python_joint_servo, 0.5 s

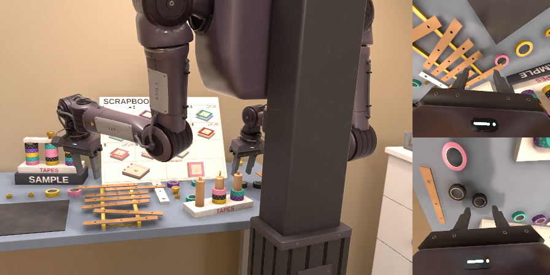R joints -12 4 -6 107 -12 -78 12, 435 -177 55, 26 3 -97, -14 99 0, 50. L joints 12 -10 31 91 -11 -95 -71, 493 317 82, 13 -18 -97, 79 62 -1, 57. Torso joints 831. Base. Camera -691 471 472, 89 -40 -23, -41 -91 4
right.servo_j([-0.218, 0.072, -0.110, 1.861, -0.218, -1.365, 0.207])
right.gripper.move(0.050)
left.servo_j([0.202, -0.167, 0.546, 1.593, -0.192, -1.658, -1.235])
left.gripper.move(0.057)
torso.move(0.831)
base.move(0.000, 0.000, 0.000)

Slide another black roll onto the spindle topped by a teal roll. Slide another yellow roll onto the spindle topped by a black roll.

right.servo_j([-0.220, 0.072, -0.110, 1.863, -0.218, -1.365, 0.206])
left.servo_j([0.472, 0.003, 0.814, 1.177, -0.253, -1.540, -1.408])
